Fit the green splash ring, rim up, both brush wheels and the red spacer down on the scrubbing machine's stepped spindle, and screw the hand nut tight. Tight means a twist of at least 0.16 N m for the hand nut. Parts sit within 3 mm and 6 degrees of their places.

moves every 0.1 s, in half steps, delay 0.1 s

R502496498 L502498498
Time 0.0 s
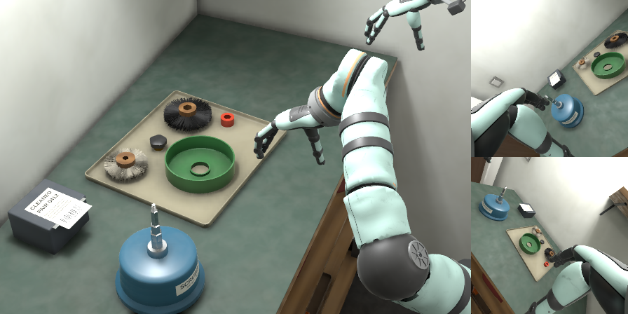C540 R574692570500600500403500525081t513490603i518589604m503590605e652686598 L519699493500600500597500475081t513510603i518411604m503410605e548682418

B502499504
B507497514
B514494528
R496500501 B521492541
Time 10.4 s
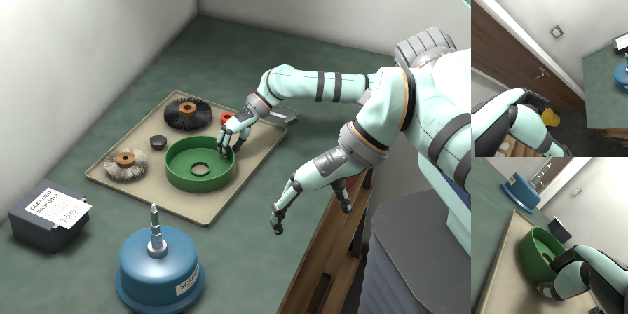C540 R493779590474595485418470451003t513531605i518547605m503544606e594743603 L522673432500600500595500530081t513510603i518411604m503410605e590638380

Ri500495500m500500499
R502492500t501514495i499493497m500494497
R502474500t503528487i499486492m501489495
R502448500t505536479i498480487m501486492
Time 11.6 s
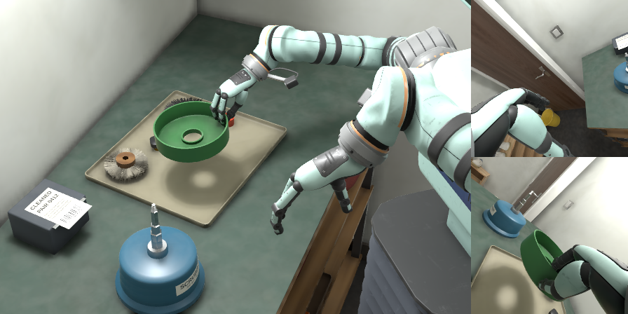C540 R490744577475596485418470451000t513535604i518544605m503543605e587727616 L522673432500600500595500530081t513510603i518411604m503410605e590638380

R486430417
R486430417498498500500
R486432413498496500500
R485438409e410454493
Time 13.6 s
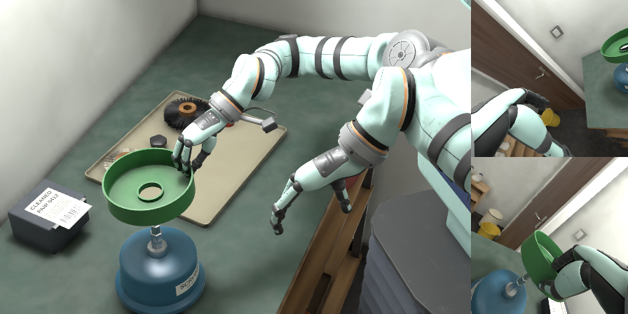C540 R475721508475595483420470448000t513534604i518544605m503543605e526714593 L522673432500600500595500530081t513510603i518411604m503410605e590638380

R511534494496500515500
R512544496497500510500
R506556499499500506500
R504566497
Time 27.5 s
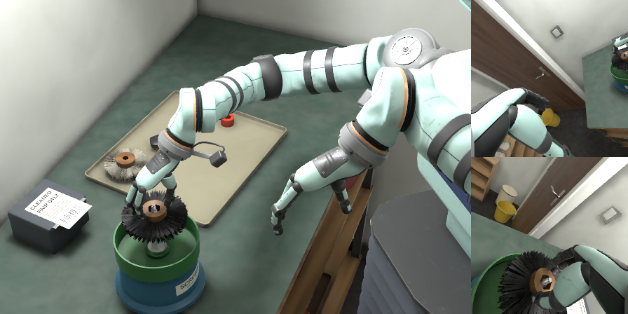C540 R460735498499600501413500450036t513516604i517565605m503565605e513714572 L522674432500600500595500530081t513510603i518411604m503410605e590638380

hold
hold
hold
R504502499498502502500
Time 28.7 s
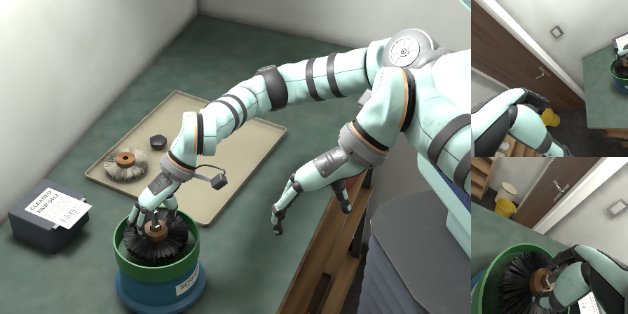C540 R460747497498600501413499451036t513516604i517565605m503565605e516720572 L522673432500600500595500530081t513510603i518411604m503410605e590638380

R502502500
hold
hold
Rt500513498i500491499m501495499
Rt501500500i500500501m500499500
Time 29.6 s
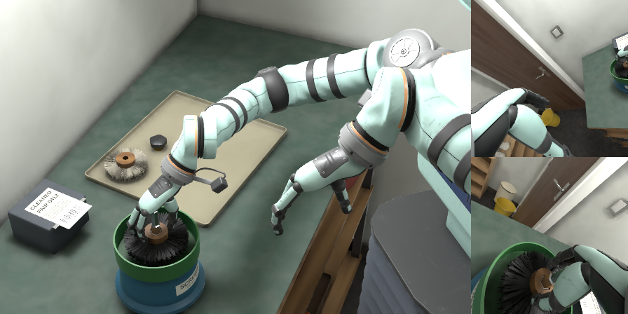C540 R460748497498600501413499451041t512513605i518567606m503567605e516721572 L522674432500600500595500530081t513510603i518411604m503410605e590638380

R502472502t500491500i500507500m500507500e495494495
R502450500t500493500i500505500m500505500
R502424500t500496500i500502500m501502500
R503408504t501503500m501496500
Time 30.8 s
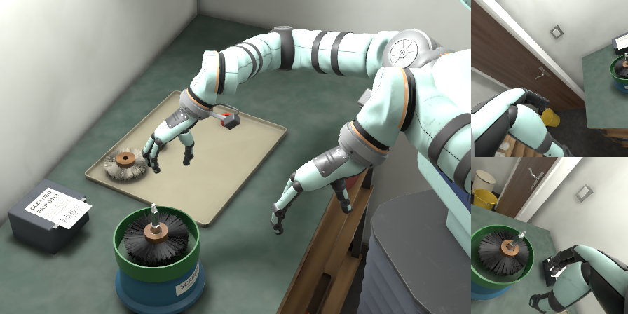C540 R467729525498600500405498470045t513511605i518569606m504568605e522708592 L522673432500600500595500530081t513510603i518411604m503410605e590638380

R526526599502522500500
R526526599502520500500
R526526597500520498500e571480559
R526526597500520498500e574480554
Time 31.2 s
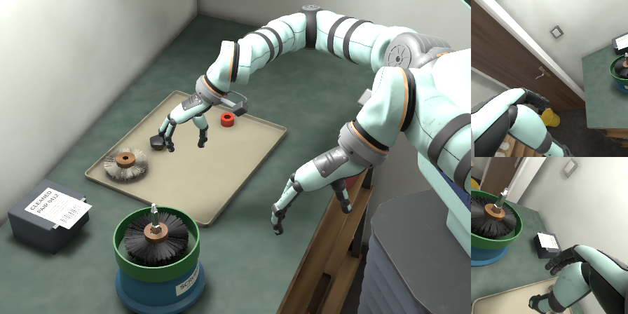C540 R472735547498600500401498485046t513510605i518569606m504569605e537705608 L522673432500600500595500530081t513510603i518411604m503410605e590638380

R526526597502520500500e573476546
R526526597502520500500e572474540
R526524597502520500500e571486532
R528524597502522500500e570504524
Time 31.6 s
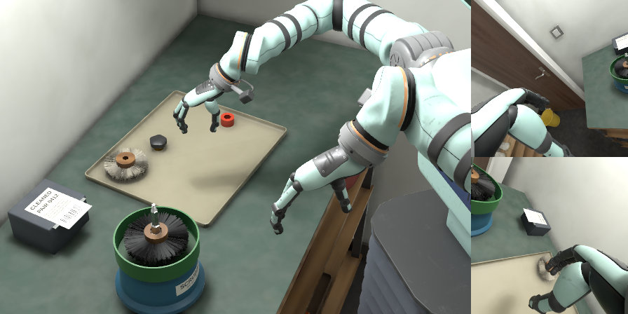C540 R478742569499600500400499500046t513510605i518569606m504569605e554700619 L522674432500600500595500530081t513510603i518411604m503410605e590638380

R528526597502522498500
R526526597502520498500
R526526597500520500500
R526526597500522500500
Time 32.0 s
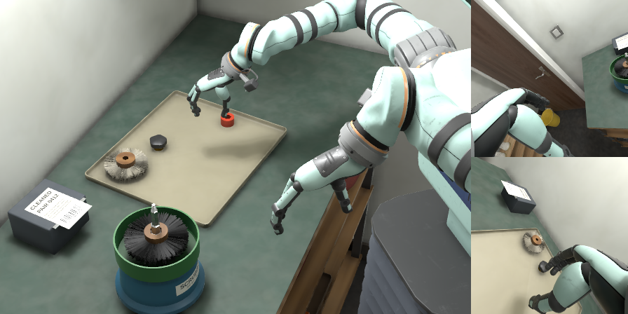C540 R483748590500600500401500516046t513510605i518569606m504569605e570702623 L522673432500600500595500530081t513510603i518411604m503410605e590638380

R526526597502522500500
R526526595502520500500
R525524593502520500500
R524526585502520500500
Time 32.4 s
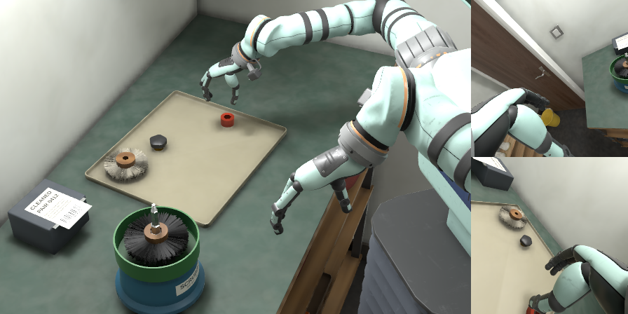C540 R489754612500600500405500531046t513510605i518569606m504569605e582706624 L522673432500600500595500530081t513510603i518411604m503410605e590638380

R519542562502516500500
R514556538
R507552519
R503540504500502500500
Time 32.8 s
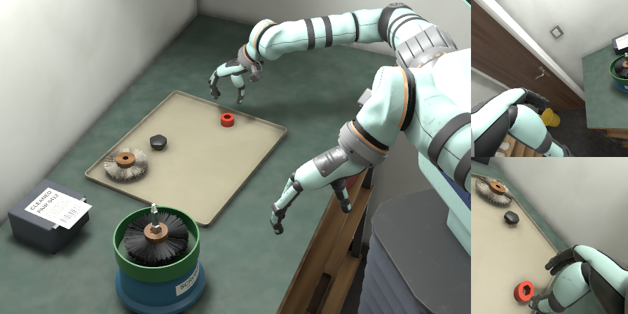C540 R492764625500600500408500539046t513510605i518569606m504569605e587711623 L522673432500600500595500530081t513510603i518411604m503410605e590638380

R502522498
hold
R504496497
hold
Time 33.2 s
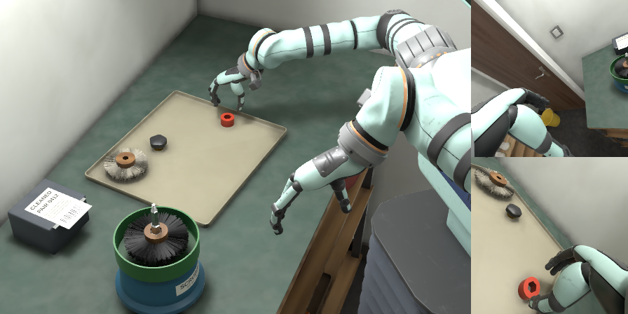C540 R492769625500600500408500540046t513510605i518569606m504569605e587715622 L522673432500600500595500530081t513510603i518411604m503410605e590638380

hold
hold
hold
R502494498
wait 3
R502512498
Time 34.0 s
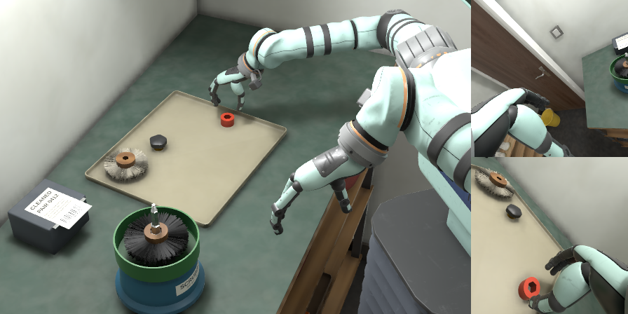C540 R492769625500600500408500540046t513510605i518569606m504569605e587715622 L522673432500600500595500530081t513510603i518411604m503410605e590638380

R502528498
R502532498500498502500
R502530498t500503500i500497500m500497500
R502526498t500508500i500492500m500492500
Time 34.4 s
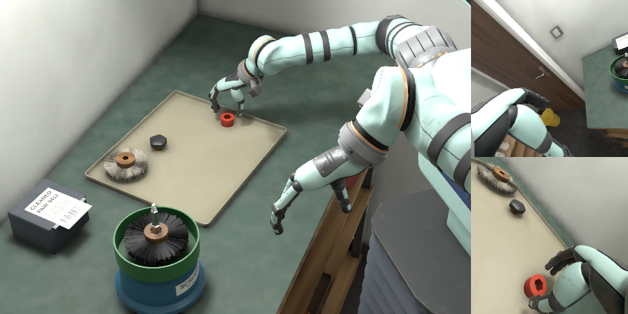C540 R492774625500600500408500540046t513510605i518569606m504569605e586718620 L522674432500600500595500530081t513510603i518411604m503410605e590638380

R502520500t500512500i500488500m500488500
R502510500t500503500i500496500m500497500
Rt501511498i500493498m500496499
Rt502523492i499485495m500493497
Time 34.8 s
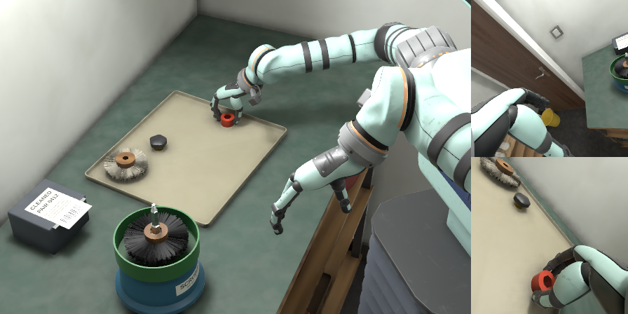C540 R491779625500600500408500539030t513518605i518560606m504560606e586721619 L522673432500600500595500530081t513510603i518411604m503410605e590638380

Rt504535486i499478492m500488496
Rt503534485i499477492m500488496
Rt503534485i499476491m501486495
hold
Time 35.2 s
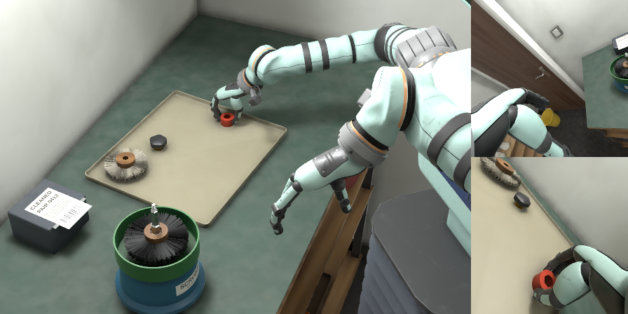C540 R492780625500600500408500539026t513521604i517559605m503560605e586721619 L522673432500600500595500530081t513510603i518411604m503410605e590638380

hold
R504474497
R504448497
R502424498
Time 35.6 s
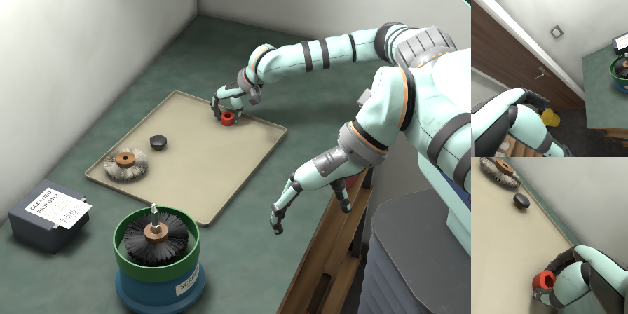C540 R492778625499600500408499539026t513521604i516559605m503559605e586720619 L521674432500600500595500530081t513510603i518411604m503410605e590638380

R501408496
R497408476500498498500
R492418455500494498500
R484438430500490500500m501487496
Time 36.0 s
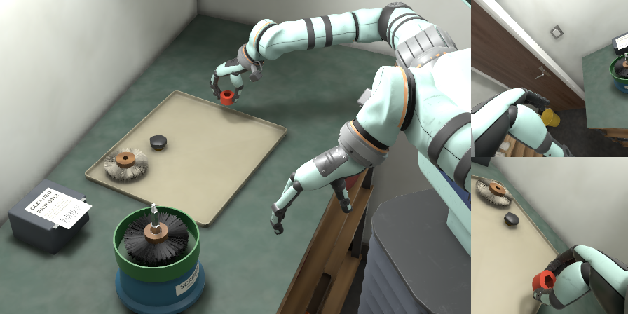C540 R491760623500600500408500539026t513521604i516559605m503559605e586710623 L522673432500600500595500530081t513510603i518411604m503410605e590638380

R479458412500488500500
R478466404500486500500t503533486e456486500
R478466402500486500500
R480466402500486500500
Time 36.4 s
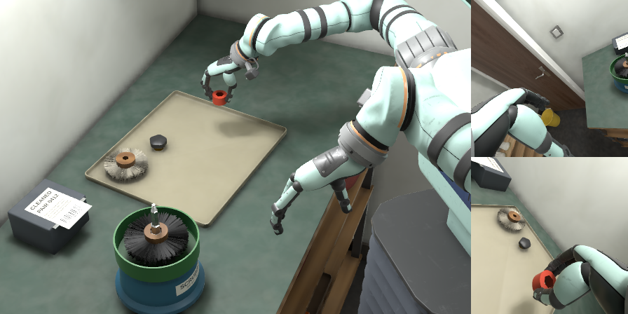C540 R487750605500600501405500531026t513521604i516559605m503559605e579704624 L522674432500600500595500530081t513510603i518411604m503410605e590638380

R480466402498486500500t502532486i501477492m500488496
R480466402498486500500
R478468402498486500500
R478468402498486500500t502531487i501478493e428482478
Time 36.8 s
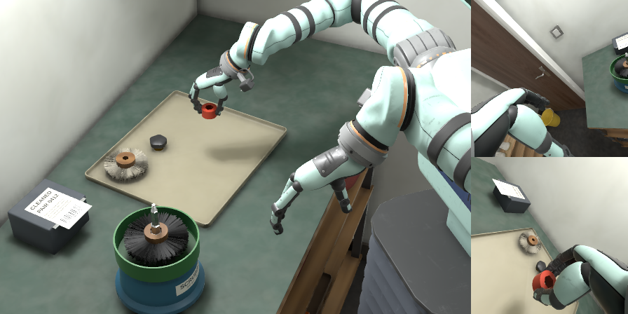C540 R481743583500600501402499520026t512521604i516559605m502559605e564697623 L522673432500600500595500530081t513510603i518411604m503410605e590638380

R478466402498486502500e425504468
R478466400498486502500i501479493e424524462
R480468400498486500500t502530488m502489496e423534456
R478468400498486500500t502529489i500480493e422536448
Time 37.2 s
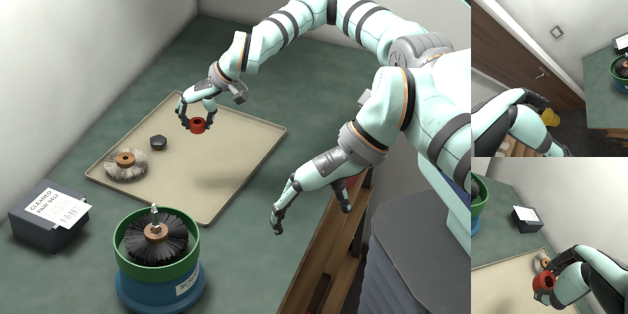C540 R476737562499600501401499511026t512521604i518559605m502559605e548696616 L522673432500600500595500530081t513510603i518411604m503410605e590638380

R478466402498486500500t503528489i499481494e425534442
R480466402498484500500t504527490i498482494
R480468402498484500500
R480468402500486502500t505527490
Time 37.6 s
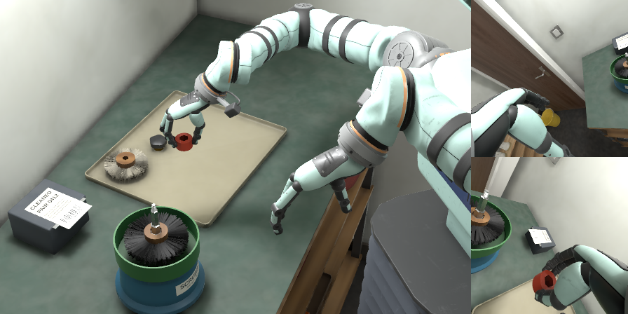C540 R470731540500600500400500500026t510521604i519558605m504560605e531703604 L521673432500600500595500530081t513510603i518411604m503410605e590638380

R480470402500486502500
R480476402498486502500
R480484402498488502500t505528489
R481494406498490500500
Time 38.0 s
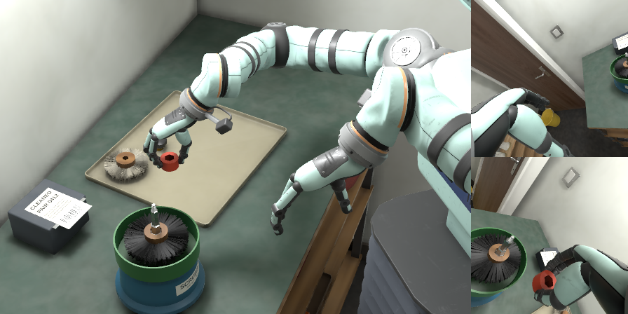C540 R465725518499600501401499489026t511521604i519558605m504560605e517704586 L522673432500600500595500530081t513510603i518411604m503410605e590638380

R482502414498490500500
R486502433498492502500
R492502455498494502500
R497500480
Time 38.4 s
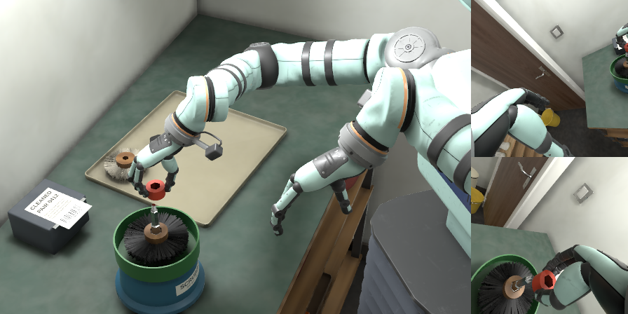C540 R461725499499600501402499482026t512520604i519558605m504560605e510705570 L522674432500600500595500530081t513510603i518411604m503410605e590638380

R501498496
hold
Rt505529489
hold
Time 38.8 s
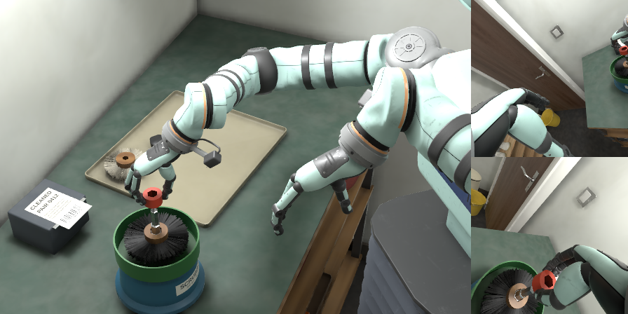C540 R460725496499600500402499480026t512520604i519558605m504560605e509706567 L522673432500600500595500530081t513510603i518411604m503410605e590638380

hold
R500498502
hold
hold
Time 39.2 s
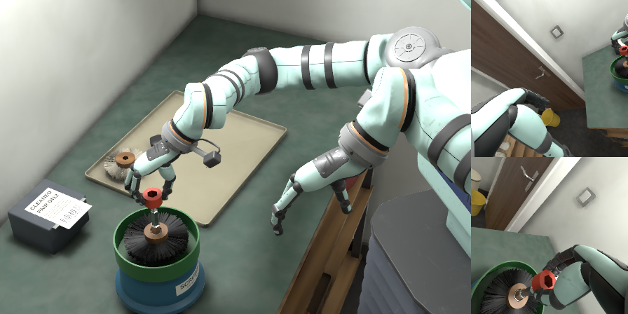C540 R460726497499600500402499480026t512520604i519558605m504560605e509706567 L522674432500600500595500530081t513510603i518411604m503410605e590638380

hold
R505506503500506502500e501512496
R505518503500510502500
R502534502
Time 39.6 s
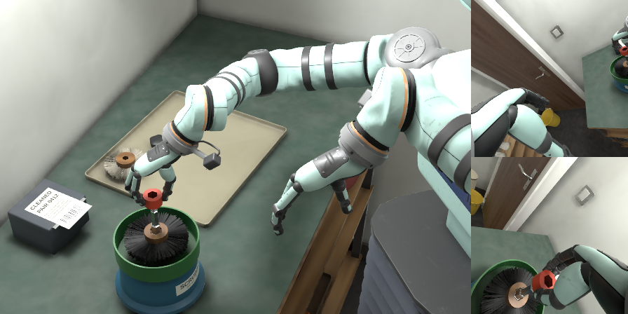C540 R460727497498600500401498483026t513520604i518558605m504559605e509707567 L522674432500600500595500530081t513510603i518411604m503410605e590638380

R502546500t505528489m500489496
R502544502
R502538502
R504528501
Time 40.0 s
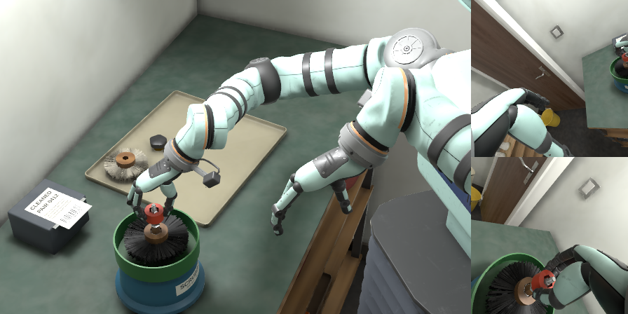C540 R460737497498600500401498485026t514520604i518558605m503559605e511712568 L522673432500600500595500530081t513510603i518411604m503410605e590638380

R504522501
R502522500
R502524500500502500500
R502514500
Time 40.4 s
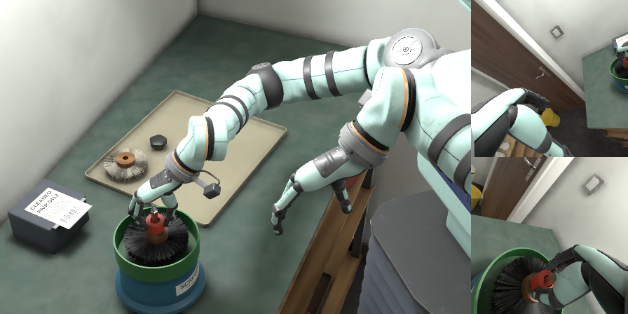C540 R460743497498600500401498485026t515520604i518559605m503559605e513716568 L522673432500600500595500530081t513510603i518411604m503410605e590638380

hold
R504498499
Rt502528489
Rt501522493i499486496m500492498
Rt500508498i500495499m500497499
Rt500499500i500501500m500501500
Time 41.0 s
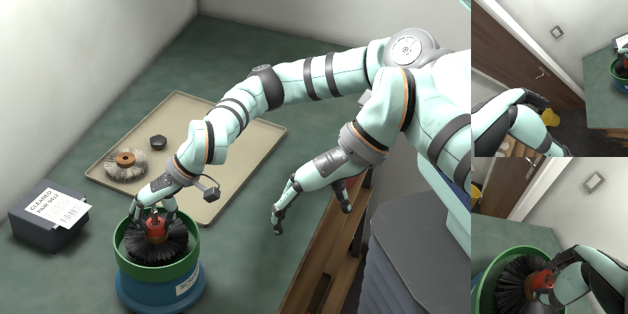C540 R460744497498600500401498486026t514520604i518559605m503559605e513717568 L522673432500600500595500530081t513510603i518411604m503410605e590639380

Rt501499500i500501500
R502496500500502500500t501498500i500501500m500501500
R502494500t501498500i500502500m500502500
R502490502500502500500t500493500i500505500m500506500
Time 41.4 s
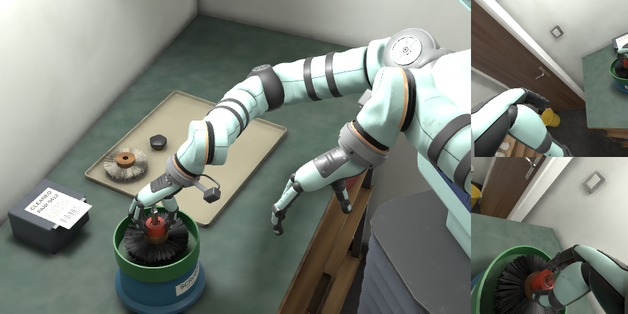C540 R460744497498600500401498486031t514518604i518561605m503561605e513717568 L522673432500600500595500530081t513510603i518411604m503410605e590639380

R502472502t499489500i500510500m500511500
R502452500t498488500i500511500m500512500
R502428502t499493500m500507500
R499414510t499497500i499503500
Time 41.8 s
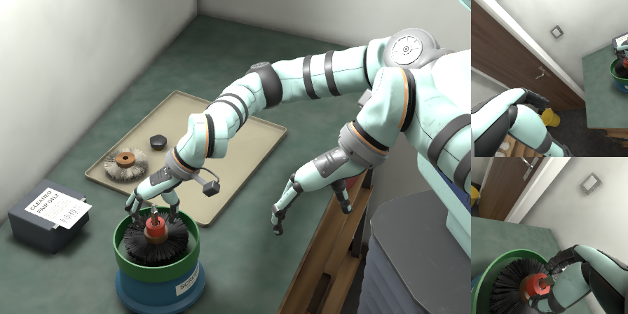C540 R460739497498600500401498487050t514508604i518570606m503571605e512714567 L522673432500600500595500530081t513510603i518411604m503410605e590638380

R491434536500506500500
R483464563500510500500
R477496582500512500500
R474520590500514500500
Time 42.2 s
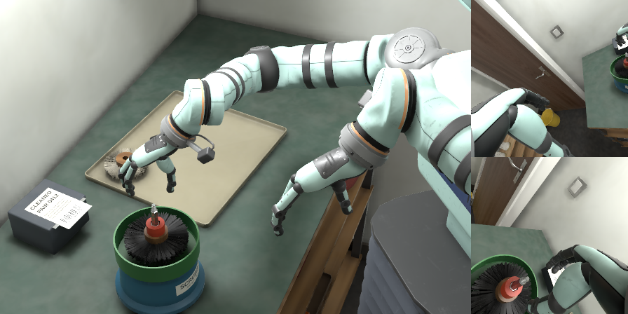C540 R458726505498600500400498491056t513505604i518574606m503574605e511707572 L522674432500600500595500530081t513510603i518411604m503410605e590638380

R473530593500514500500
R473530591500514500500
R473530591500514500500
R474530590502514500500
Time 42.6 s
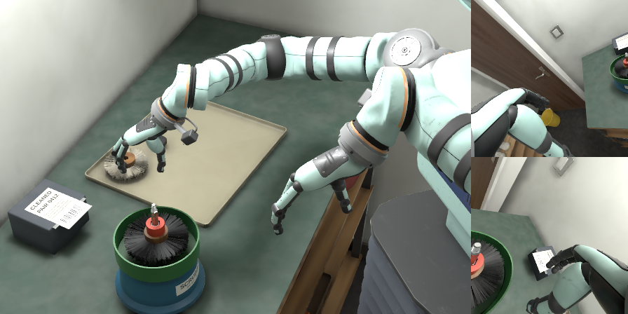C540 R451732525498600500400498501056t513505604i517573606m503574605e517708584 L522673432500600500595500530081t513510603i518411604m503410605e590639380

R474530590502514500500
R474532590500514500500
R474532590500514500500
R473530593500514500500
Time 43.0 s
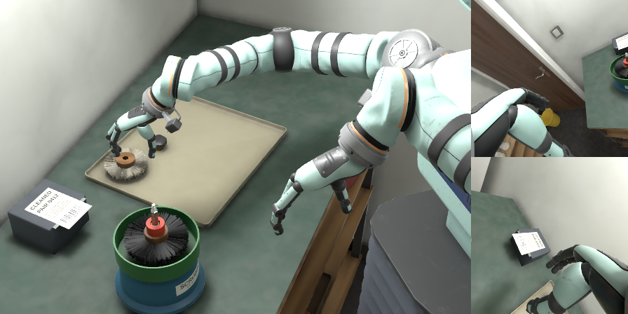C540 R445739545499600500401499512056t513505604i517573606m503574605e523709593 L522673432500600500595500530081t513510603i518411604m503410605e590639380

R474530590500514500500
R474530589502514500500
R474530587500514500500
R476532584500514502500
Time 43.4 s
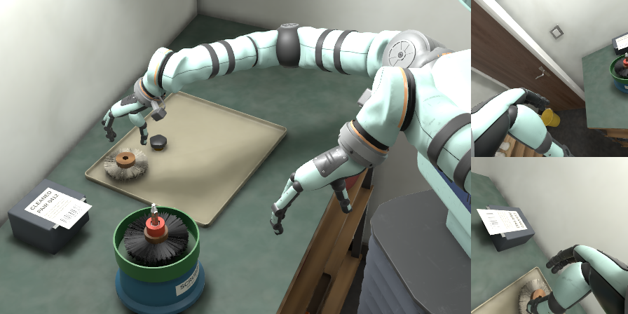C540 R439747566500600500403500522056t513505604i517573606m503574605e526710597 L522673432500600500595500530081t513510603i518411604m503410605e590639380

R483546563502510502500
R491558538
R498554514500502502500
R500540502500502502500
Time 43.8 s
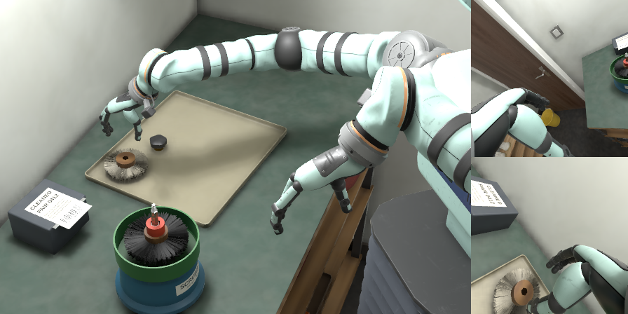C540 R434758580501600500404500529056t513505604i517573606m503574605e528713597 L522673432500600500595500530081t513510603i518411604m503410605e590639380

R502520498
R504502497
hold
hold
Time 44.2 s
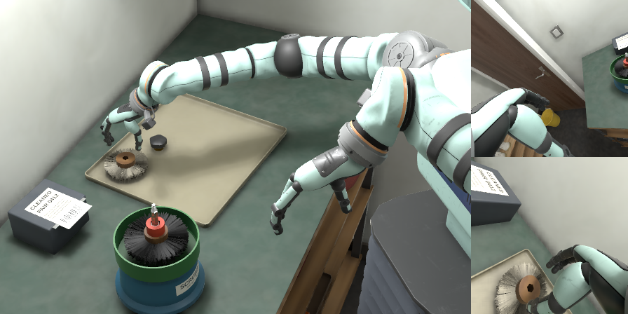C540 R434764581500600500405500530056t513505604i517573606m503574605e528715596 L522673432500600500595500530081t513510603i518411604m503410605e590639380

hold
hold
hold
R504494497
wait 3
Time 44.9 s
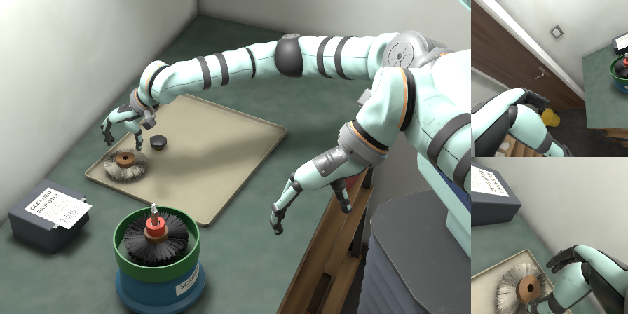C540 R434763580500600500405500530056t513505604i517573606m503574605e528715596 L522673432500600500595500530081t513510603i518411604m503410605e590639380

R502512498
R500528498
R500534498
R502532498t500503500i500498500m501497500
